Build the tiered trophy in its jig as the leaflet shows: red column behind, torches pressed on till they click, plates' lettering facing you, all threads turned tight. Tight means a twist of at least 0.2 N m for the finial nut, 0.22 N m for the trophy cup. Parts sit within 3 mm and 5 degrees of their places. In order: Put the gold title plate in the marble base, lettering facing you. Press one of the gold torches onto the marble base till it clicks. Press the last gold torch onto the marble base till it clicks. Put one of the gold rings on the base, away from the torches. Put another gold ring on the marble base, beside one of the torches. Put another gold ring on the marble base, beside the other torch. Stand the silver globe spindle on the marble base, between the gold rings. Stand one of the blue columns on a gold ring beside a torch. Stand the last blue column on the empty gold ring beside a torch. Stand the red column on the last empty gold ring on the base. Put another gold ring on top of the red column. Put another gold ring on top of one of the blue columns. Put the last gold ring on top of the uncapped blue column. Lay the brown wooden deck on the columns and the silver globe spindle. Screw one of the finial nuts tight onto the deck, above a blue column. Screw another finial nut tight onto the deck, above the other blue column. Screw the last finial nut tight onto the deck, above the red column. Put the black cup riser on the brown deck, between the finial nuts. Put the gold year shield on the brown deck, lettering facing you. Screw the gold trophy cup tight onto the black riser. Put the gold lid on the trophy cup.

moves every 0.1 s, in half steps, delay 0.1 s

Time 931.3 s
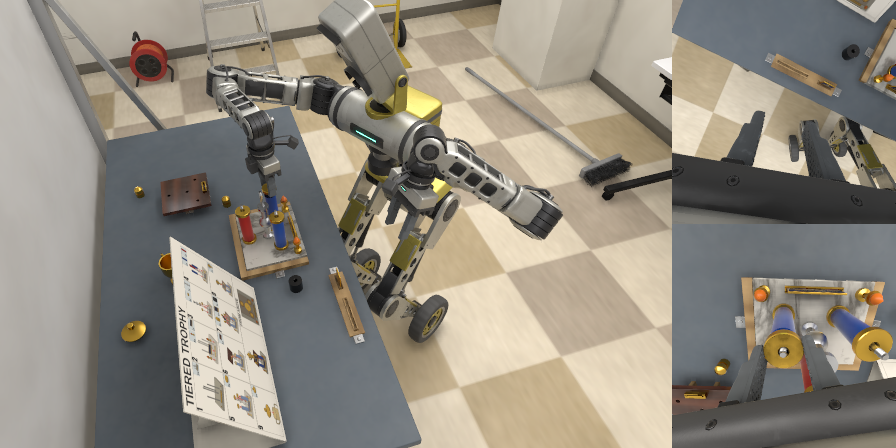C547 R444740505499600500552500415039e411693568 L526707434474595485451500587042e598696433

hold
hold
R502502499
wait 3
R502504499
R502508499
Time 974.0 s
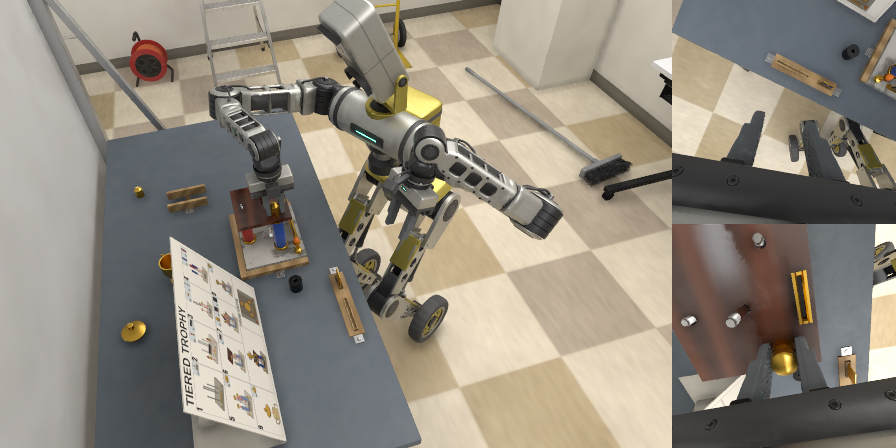C547 R451738482500600499595500531025e416695544 L526707434474595485451500587042e599696433

R500500500502586499500
R500500500500604500500
R499500498500608500500
R497500499502610499500e503480505
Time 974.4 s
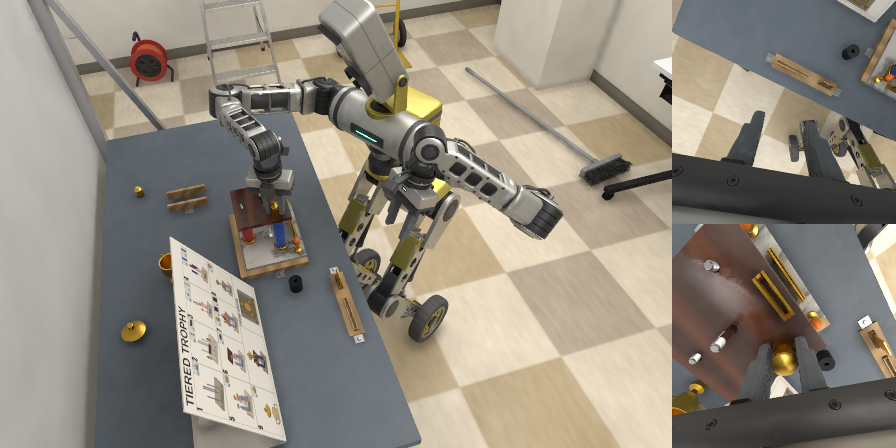C547 R452739482500600499594500467025e417693545 L526707434474595485451500587042e599696433

R497500499502612499500
R497500499500612500500
R496500500500610500500
R496500502500610500500
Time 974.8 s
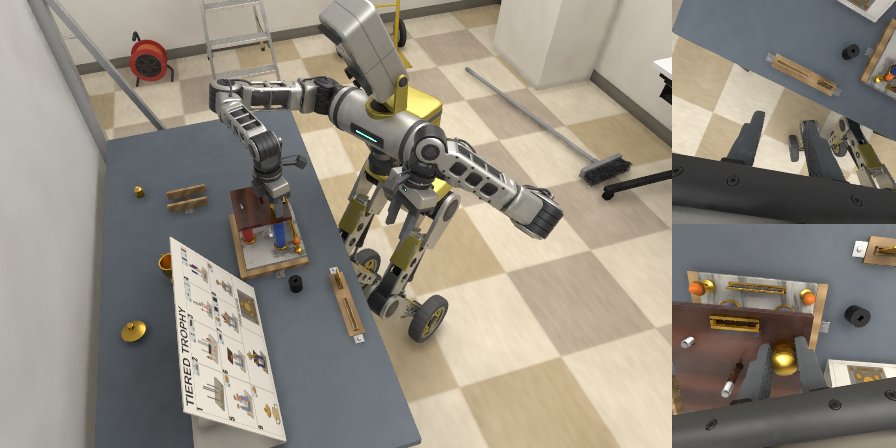C547 R452739482500600500548500412025e418690545 L526707434474595485451500587042e599695433

R496500502500612500500
R496500502500612500500e504476509
R496500502500610500500
R495500504500610500500
